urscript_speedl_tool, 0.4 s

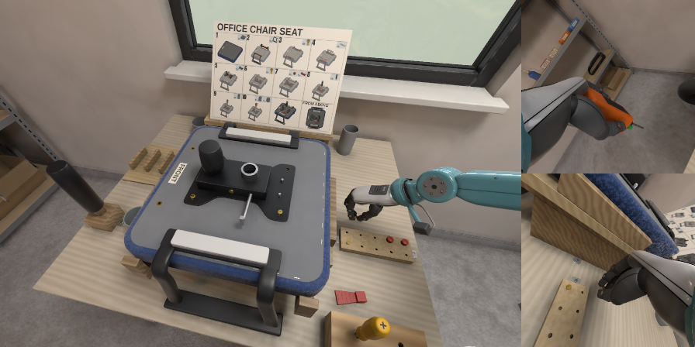R 268 549 333, 0 100 1, -84 0 54, 3, tips 15 37 125, 24 55 126, 6 55 125. L -664 345 340, -5 100 -3, 83 2 -56, 35, tips 22 -21 124, 23 -71 126, 7 -69 125. Base. Camera 644, 0 75 67, 100 0 0

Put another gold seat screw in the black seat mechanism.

speedl(in_tool([-0.088, 0.040, -0.200, 0.00, 0.00, 0.00]), a=5) # right
rq_move(255) # right
set_thumb([0.000, 0.000, 0.000]) # right
set_index([0.000, 0.000, 0.000]) # right
set_middle([0.000, 0.000, 0.000]) # right
speedl(in_tool([0.000, 0.000, 0.000, 0.00, 0.00, 0.00]), a=5) # left
rq_move(202) # left
set_thumb([0.000, 0.000, 0.000]) # left
set_index([0.000, 0.000, 0.000]) # left
set_middle([0.000, 0.000, 0.000]) # left
set_base([0.000, 0.000, 0.000])
